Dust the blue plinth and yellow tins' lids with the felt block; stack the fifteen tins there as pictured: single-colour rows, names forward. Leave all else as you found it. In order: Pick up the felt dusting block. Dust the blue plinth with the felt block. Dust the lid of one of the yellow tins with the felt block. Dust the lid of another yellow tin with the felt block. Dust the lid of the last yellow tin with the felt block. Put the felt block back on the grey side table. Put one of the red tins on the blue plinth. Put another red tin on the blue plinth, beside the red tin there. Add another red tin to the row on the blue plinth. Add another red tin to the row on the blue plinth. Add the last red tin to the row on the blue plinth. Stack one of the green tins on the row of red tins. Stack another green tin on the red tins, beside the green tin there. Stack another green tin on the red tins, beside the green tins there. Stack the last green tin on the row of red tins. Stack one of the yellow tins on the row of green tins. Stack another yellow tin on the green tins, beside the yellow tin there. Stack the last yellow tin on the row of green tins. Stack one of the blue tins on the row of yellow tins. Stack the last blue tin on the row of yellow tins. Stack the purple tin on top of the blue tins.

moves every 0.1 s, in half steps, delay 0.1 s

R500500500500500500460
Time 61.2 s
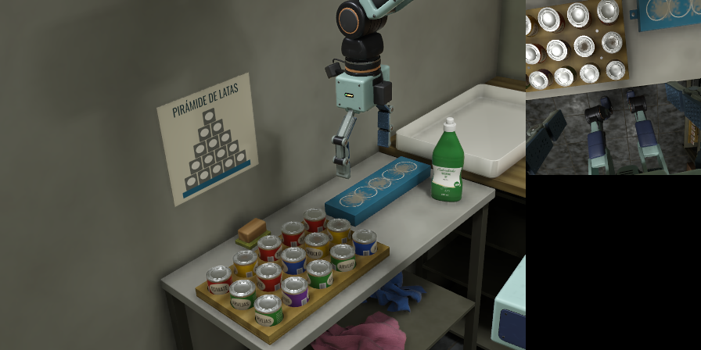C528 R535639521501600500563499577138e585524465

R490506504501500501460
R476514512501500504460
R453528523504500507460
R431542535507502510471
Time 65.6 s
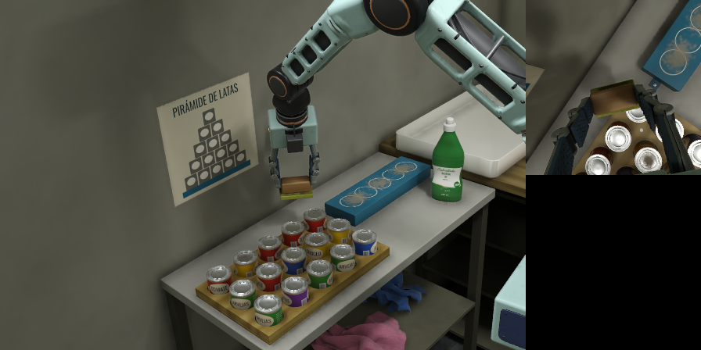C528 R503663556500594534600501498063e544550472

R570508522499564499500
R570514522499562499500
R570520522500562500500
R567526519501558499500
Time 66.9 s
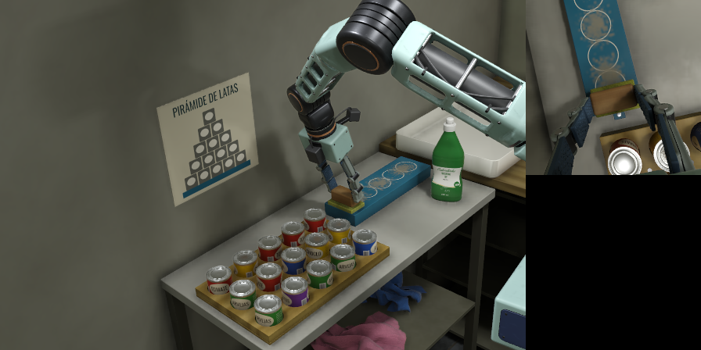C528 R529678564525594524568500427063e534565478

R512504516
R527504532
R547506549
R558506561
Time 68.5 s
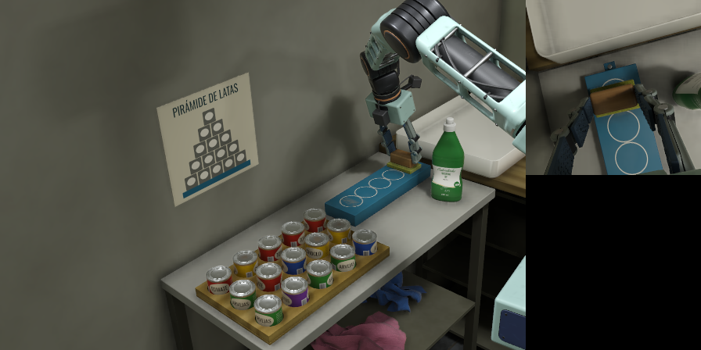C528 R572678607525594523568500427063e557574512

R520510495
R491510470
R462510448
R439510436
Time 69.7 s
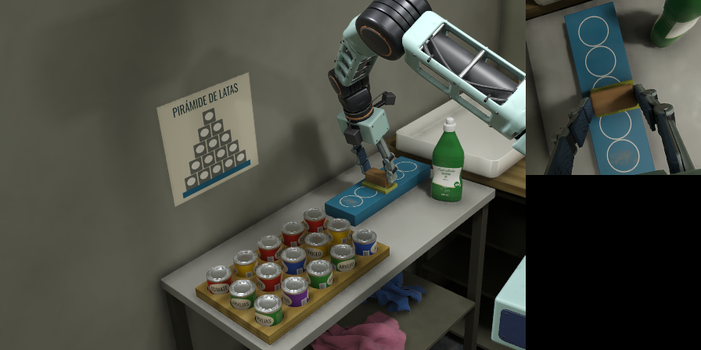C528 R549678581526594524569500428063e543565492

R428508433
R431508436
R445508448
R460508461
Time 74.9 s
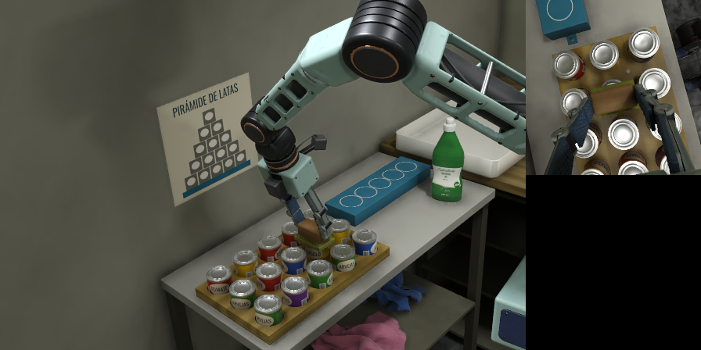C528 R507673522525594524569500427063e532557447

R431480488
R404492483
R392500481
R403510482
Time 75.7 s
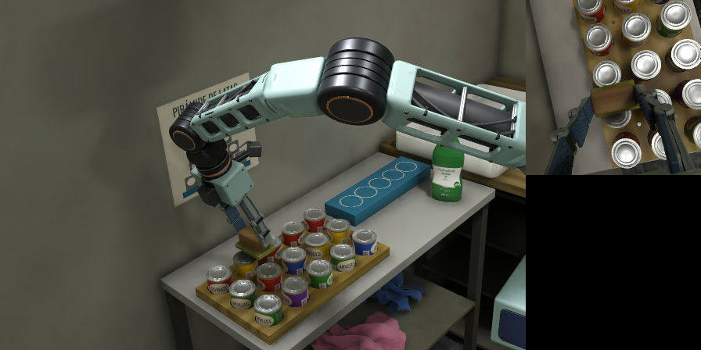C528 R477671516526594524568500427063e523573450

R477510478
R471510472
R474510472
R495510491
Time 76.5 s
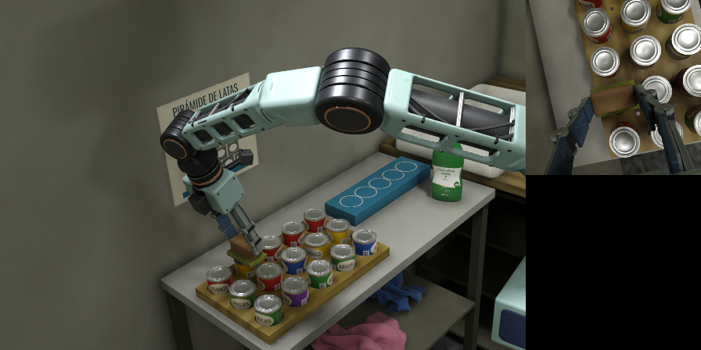C528 R473672514525594524569501427063e522575449

R489510488
R475510474
R472510471
R482510481
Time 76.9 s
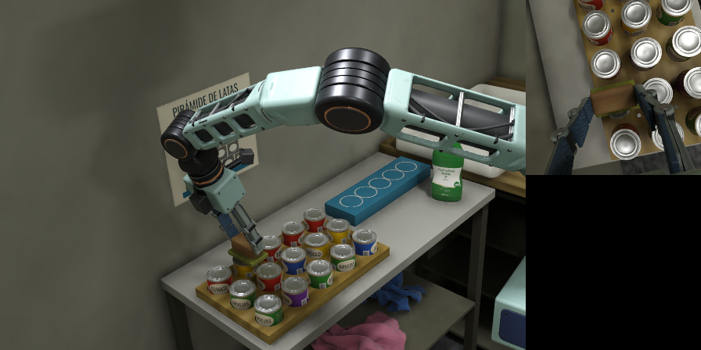C528 R473672513526594524568500427063e521576449

hold
hold
R497494500497496503500
R498480507499488501500
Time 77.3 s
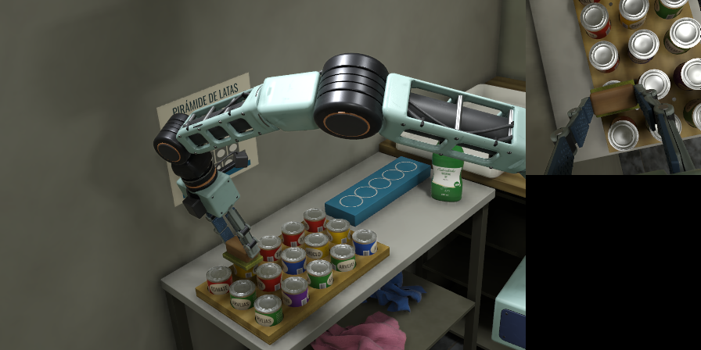C528 R471672511526593525568500427063e521577449

R505474523500474500500
R508478534500460500500
R507486545500448500500
R508490553500442500500
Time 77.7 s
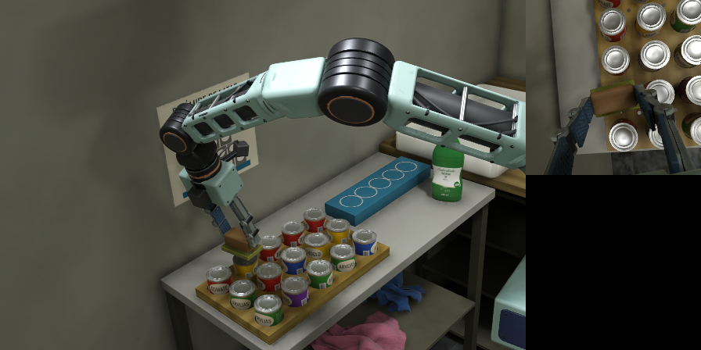C528 R471669515520594528581500441063e524571449

R510492554500440500500
R508492553501438501500
R507496551501438501500
R507502551500440500500
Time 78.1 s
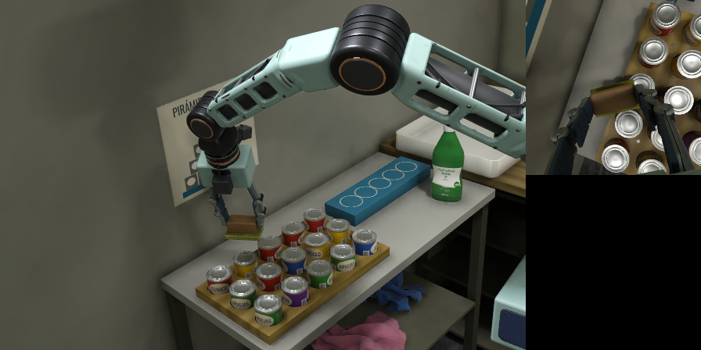C528 R473667526506594534599500483063e529562453

R509508550500438500500
R509512547500438500500
R509518544500438500500
R509526544500438500500
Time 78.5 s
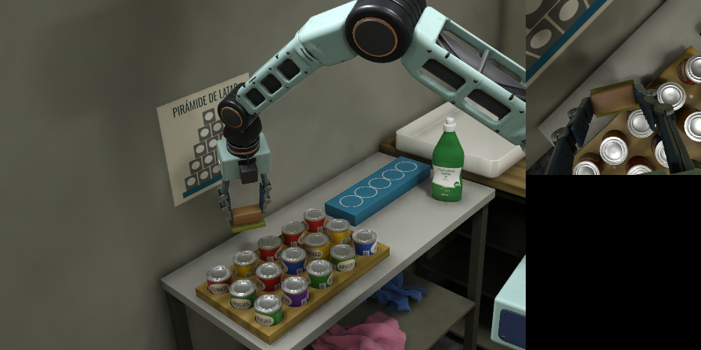C528 R474668537490594533596500529063e536555465

R507534543501440501500
R506538538501444501500
R505546526500458500500
R504554518500472500500
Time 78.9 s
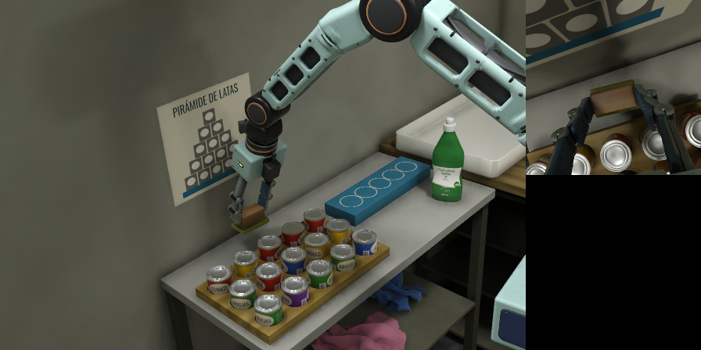C528 R476675545477594526574500567063e544556483

R503552509500486500500
R501540501
R500520500
R499506499500500500500
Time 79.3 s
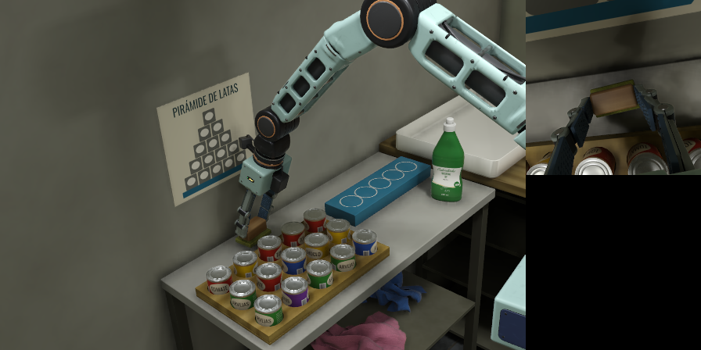C528 R476686548474594522564500577063e545562491

hold
hold
R500500500
hold
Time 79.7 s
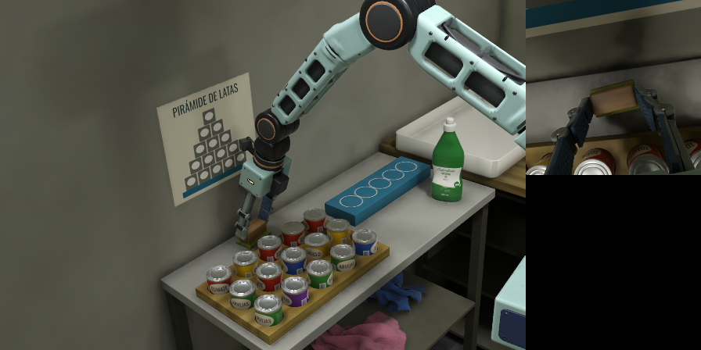C528 R476686548474594522564500577063e545562491

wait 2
R500502500500500500519
hold
R500502500
hold
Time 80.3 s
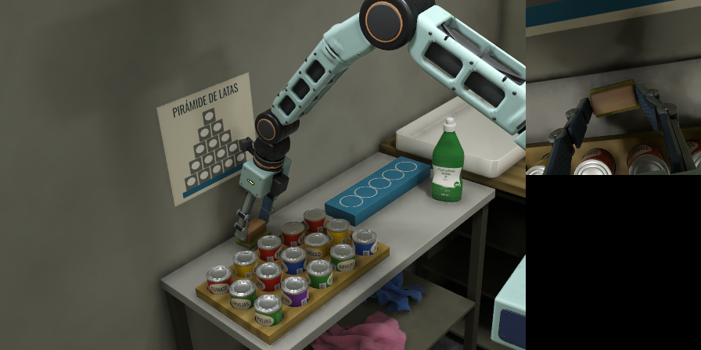C528 R476686548474594522564500577073e545562491

hold
hold
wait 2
R500484500
R501466499500502500500
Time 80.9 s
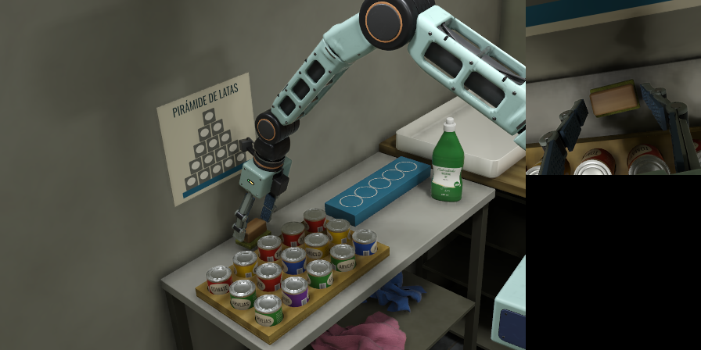C528 R476686548474594522564500577082e545562491

R505458490497512497500
R509462478493522493484
R511474468489534491500
R517484462486546488500
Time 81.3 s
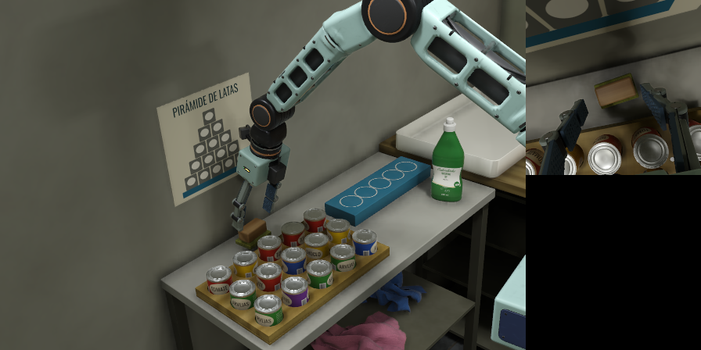C528 R477678545479595522573500569079e545557486

R520490457483550488500
R520494454482552490500
R520494457480552491500
R518494455480552494500
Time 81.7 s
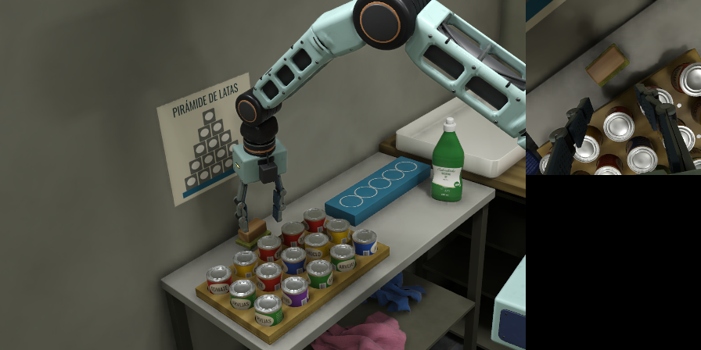C528 R482676535494599515593501536066e540557478

R518494458482548495500
R517494462483542497500
R511496473487530498500
R507498485492518500500
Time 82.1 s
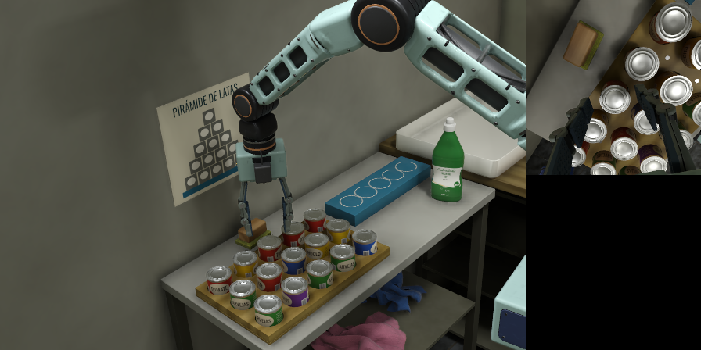C528 R485674527500600503600500503066e539557476

R503500492494510500500
R503500497
hold
hold
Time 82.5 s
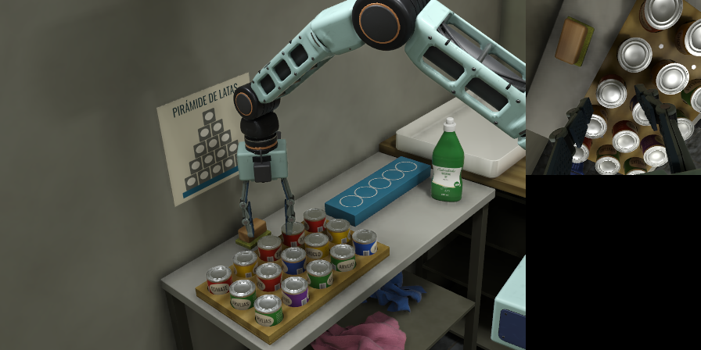C528 R486674525500600500600500496066e540556476

R497518500
R494536500
R496544498
R499538499
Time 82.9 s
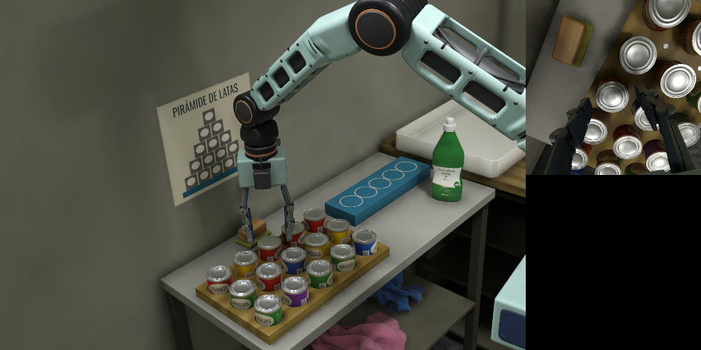C528 R485679525500600500600500496066e538558477

R500526500
R500516500501500501475
R500506500
hold
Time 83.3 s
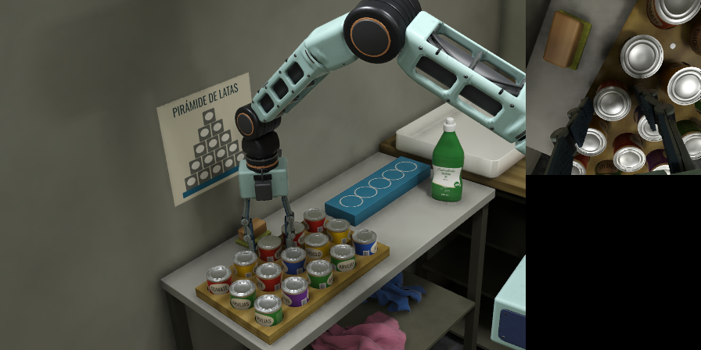C528 R486684525500600500600500496060e537561478

R500500500
hold
hold
R500482500
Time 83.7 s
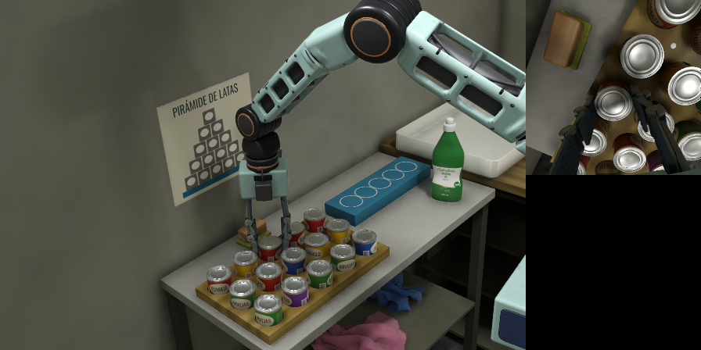C528 R485684525499600500600501496049e537561478

R500456500500500500490
R500424500
R503406503
R518408516499502499500
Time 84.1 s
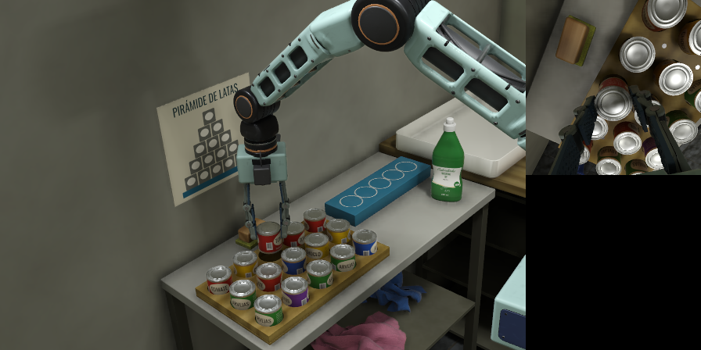C528 R486673525499600501600501496049e539557476

R537422534499506499500
R563452558499510499500
R584476577500512500500
R595494589500514500500
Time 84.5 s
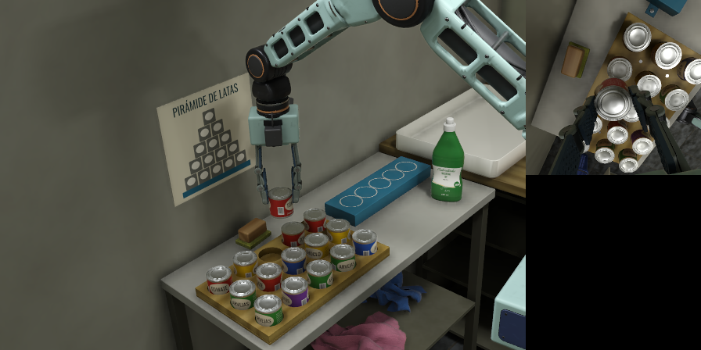C528 R496659534500600500600500491049e547549476

R594504587500514500500
R594512587501514499500
R592516586501514499500
R592516586501514499500
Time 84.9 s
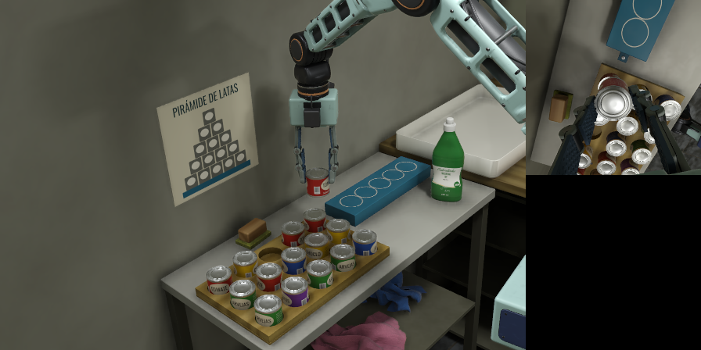C528 R516660553500600500598500481049e554548486

R595518586500514500500
R594520587500514500500
R594520587500514500500
R591520585503514500500
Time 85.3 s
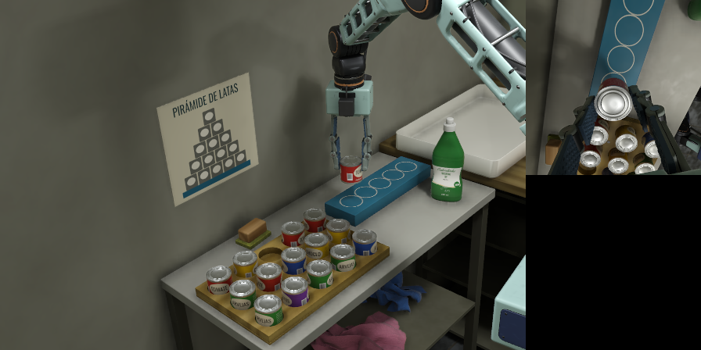C528 R536664572500600499595500470049e560553498

R594520585503514500500
R592518583501514499500
R591518585500514500500
R587518580501514501500
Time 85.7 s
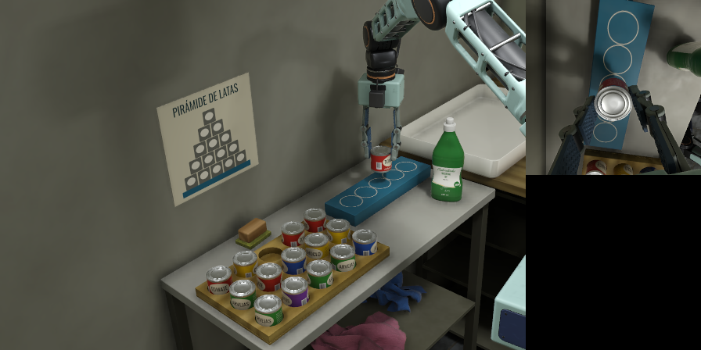C528 R556668591500600500592500460049e568561511

R577518570503512500500
R558512553501508499500
R537508534501506499500
R518504516
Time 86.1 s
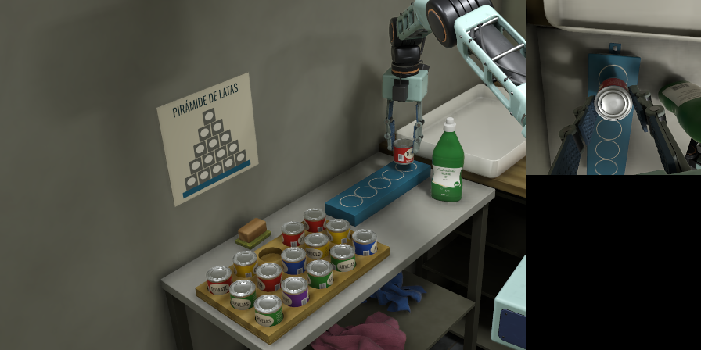C528 R571671605500600500588500453049e577572522

R504500504
hold
hold
R500512503
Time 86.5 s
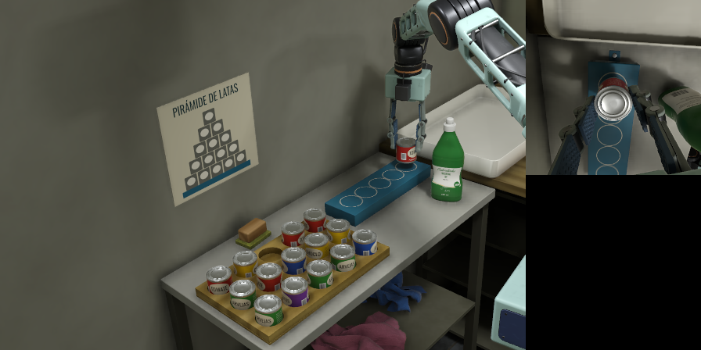C528 R572672606500600500588500452049e578574523

R501524504
R501528504499500501500
R500522503
R500514500
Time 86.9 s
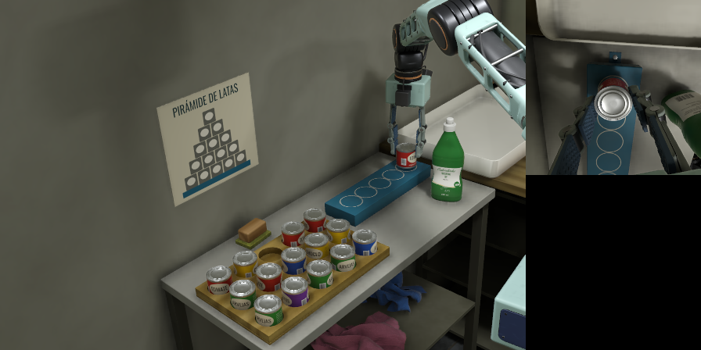C528 R573676607500600500588500452049e579577524

R499510499
hold
hold
R499502499500500500517
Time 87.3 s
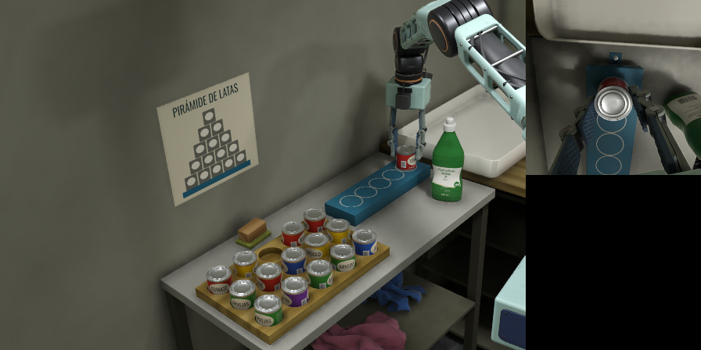C528 R573678607500600500588500452049e579578525

R499500499
R500498500
hold
hold
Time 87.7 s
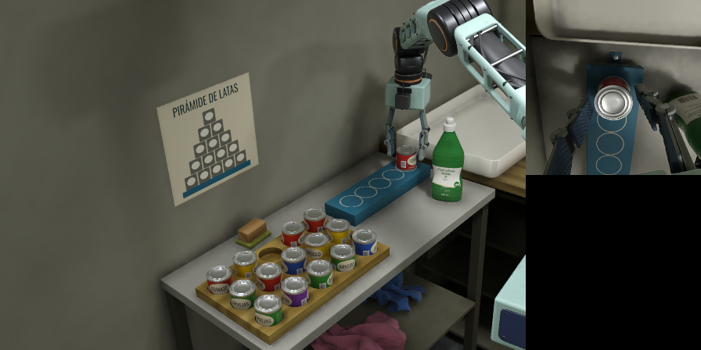C528 R573677607500600500588500452066e578578524

hold
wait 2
R500480500
R499460499
R489446491500498500500
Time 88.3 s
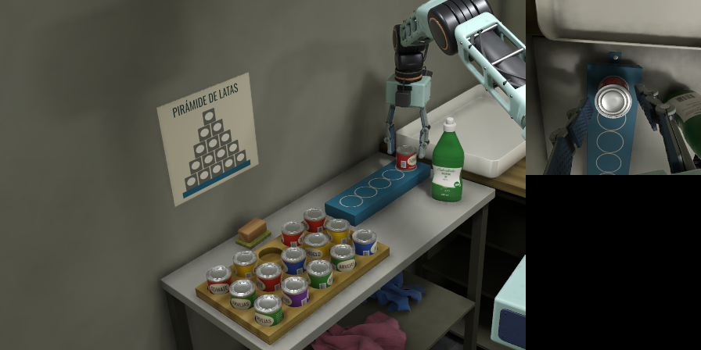C528 R573675607500600500588500452066e579577524

R477446478500496500500
R450462453500492500500
R427484431499486499500e452448449
R410500420499484499500
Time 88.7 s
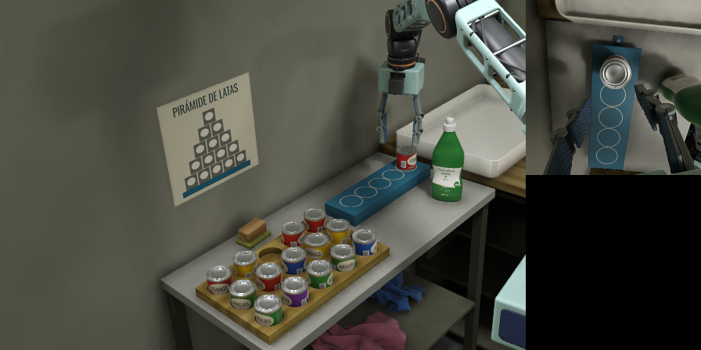C528 R565665599499600500590501456066e576568519

R408508417499484499500
R406512413500484500500
R405512411500484500500
R405512411499484501500
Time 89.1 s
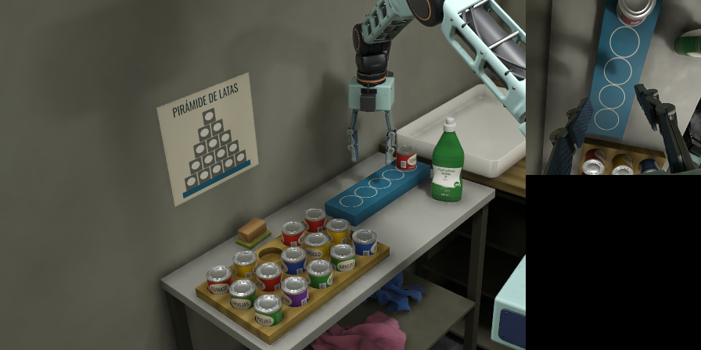C528 R545667581500600501595500468066e565558507

R406512413497484500500
R408512414499482499500
R406512415500482500500
R403512412499484501500
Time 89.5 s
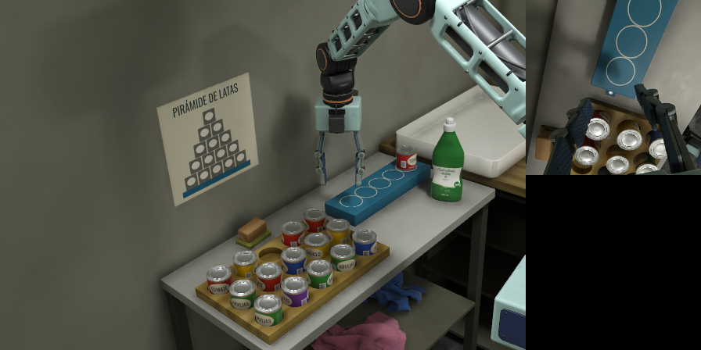C528 R525670562500600500598500481066e556554496

R406514413499484501500
R413512420500484500500
R424510429500486500500
R442508445499490501500
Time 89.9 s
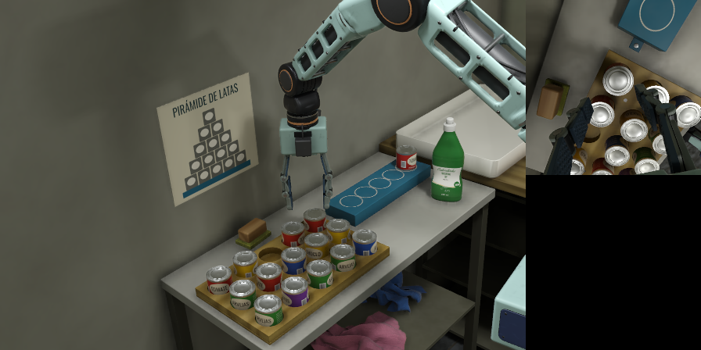C528 R505672544500600500600500493066e549553486

R464504465499494501500
R482502484
hold
R500500500500500500500
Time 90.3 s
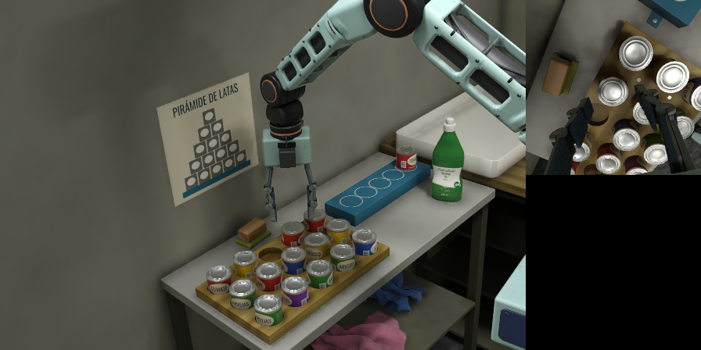C528 R498674537500600500600500496066e545554482

hold
R500502500
R500518503
R501536504
R501544501
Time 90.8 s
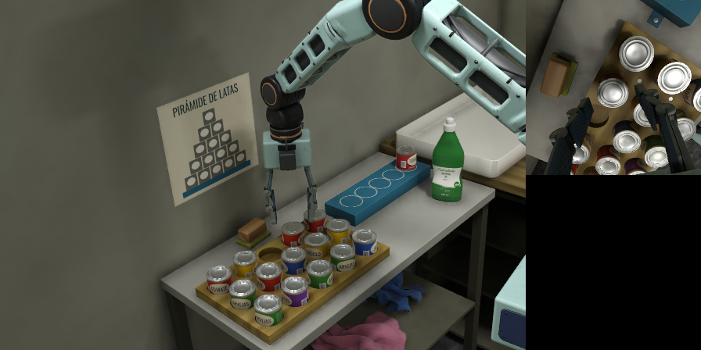C528 R498676537500600500600500497066e545555483

R501540499
R500528500
R500516500500500500475
R500506500
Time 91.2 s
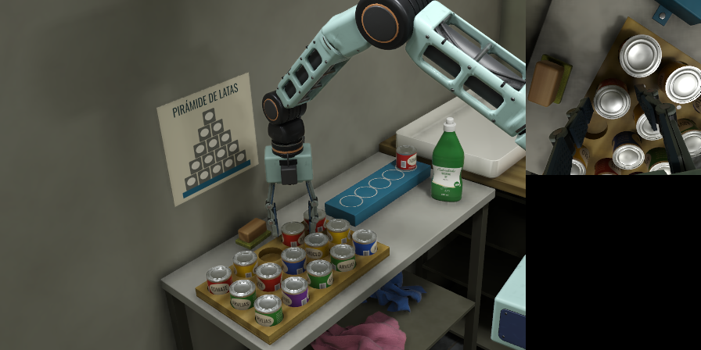C528 R498684537500600500600500497066e542559485

R500502500
hold
R501502501
hold
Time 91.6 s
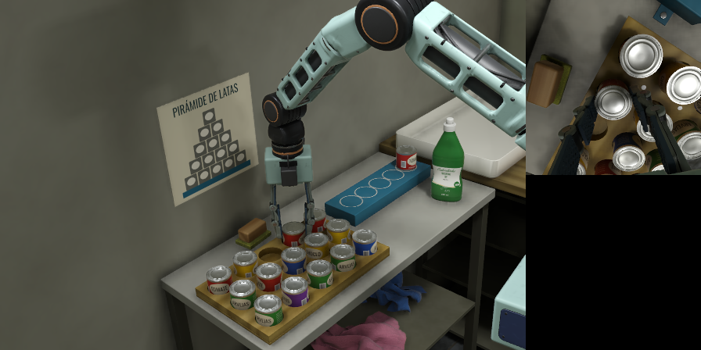C528 R498684537500600500600500497050e542559485

hold
R500502500
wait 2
R500482500
R500460500
R501426501
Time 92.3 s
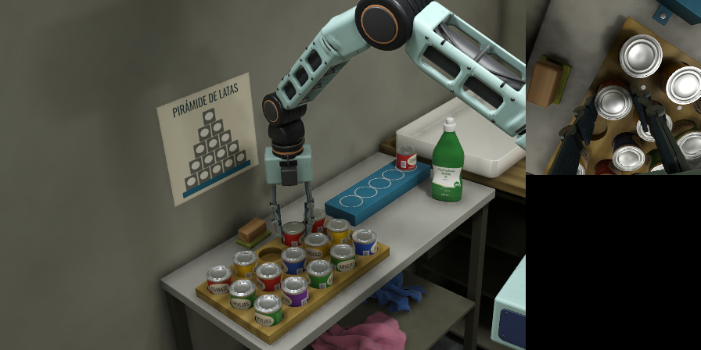C528 R498683537500600500600500497049e543559485

R504406504
R515400516499504499500
R533416532499508499500
R559450554500512500500
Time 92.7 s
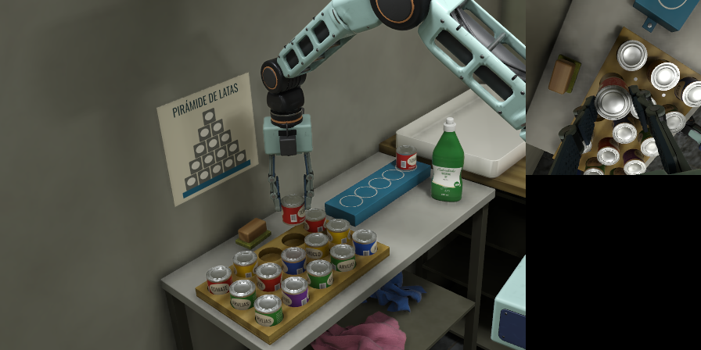C528 R500665539500600500600500495049e548550481

R579482572500516500500
R587502580500518500500
R590514583500518500500
R590520583500518500500
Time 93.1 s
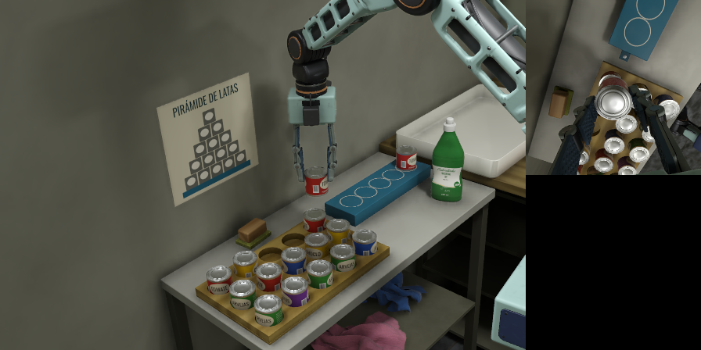C528 R515659553500600500599500484049e555548487

R592522586501518499500
R591524585501520499500e518530551
R590524583501520499500e520534553
R588526582501518501500e525538556
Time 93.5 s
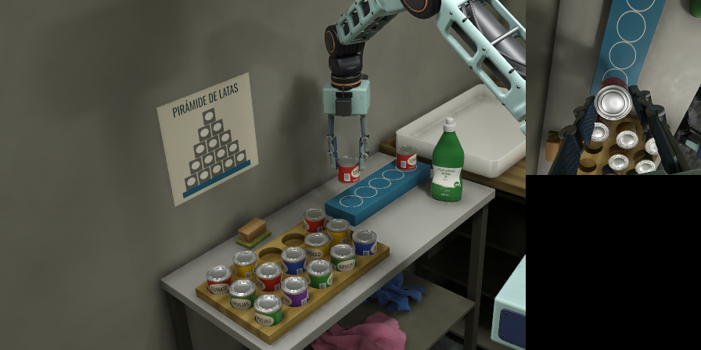C528 R535663571500600499596500470049e560553498

R588524582501518501500e532540557
R583522576501516499500
R573520569501514499500
R552516550503512500500
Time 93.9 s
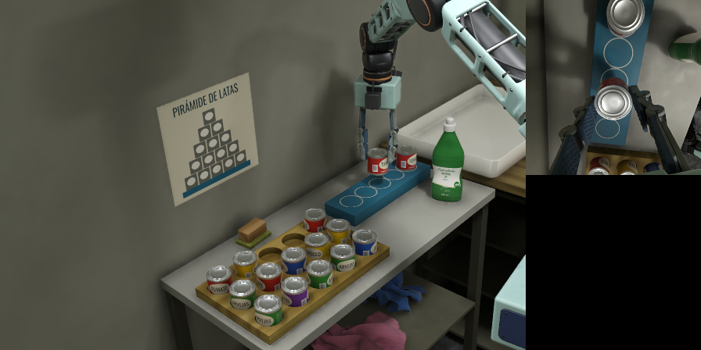C528 R554668589500600499591500458049e567562511

R536510532503508500500
R517504515
hold
hold
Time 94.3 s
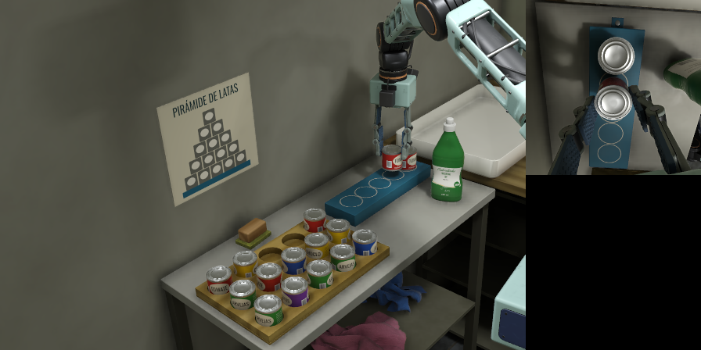C528 R562671597500600500588500452049e571567516

hold
R501512501
R506524503499500501500
R506528503
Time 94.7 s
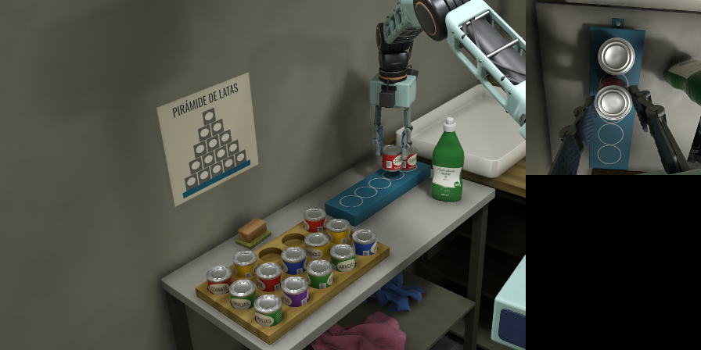C528 R562672597500600500588500452049e571568516

R501522501
R499516499
R499510499
hold
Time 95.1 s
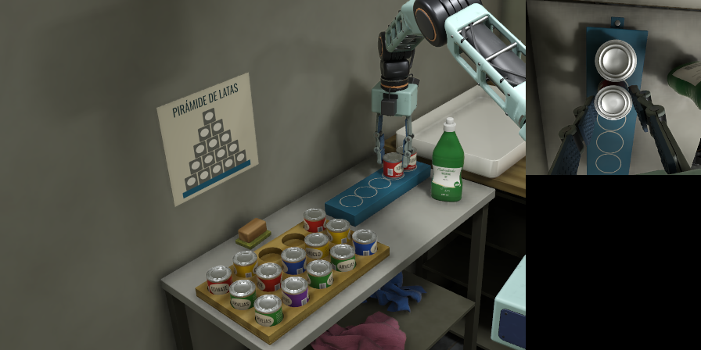C528 R563677597500600500588500452049e571570518

hold
R500500500500500500517
hold
hold
